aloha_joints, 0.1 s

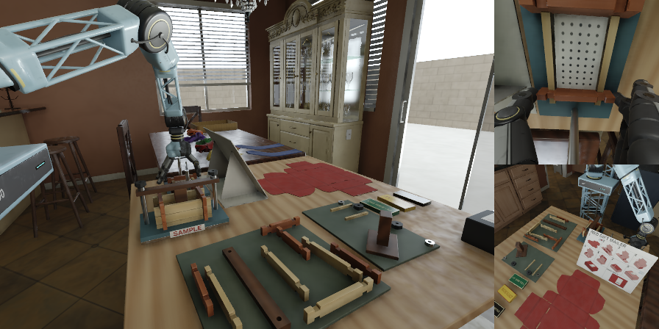R joints -27 63 36 84 -45 44 -101, 556 598 55, 0 6 -100, -100 0 0, 135, tips 0 -82 176, 30 107 171, 0 77 178, -30 107 171. Torso joints 529. Base. Camera 411 -574 439, 37 88 -29, 92 -40 -4
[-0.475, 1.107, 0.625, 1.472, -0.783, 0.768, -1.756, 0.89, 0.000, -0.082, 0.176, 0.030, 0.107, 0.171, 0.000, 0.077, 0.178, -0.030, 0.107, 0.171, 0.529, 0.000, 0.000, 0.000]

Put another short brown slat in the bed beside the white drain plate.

[-0.475, 1.107, 0.625, 1.472, -0.783, 0.767, -1.756, 0.79, 0.000, -0.079, 0.177, 0.030, 0.108, 0.171, 0.000, 0.071, 0.179, -0.030, 0.108, 0.171, 0.529, 0.000, 0.000, 0.000]
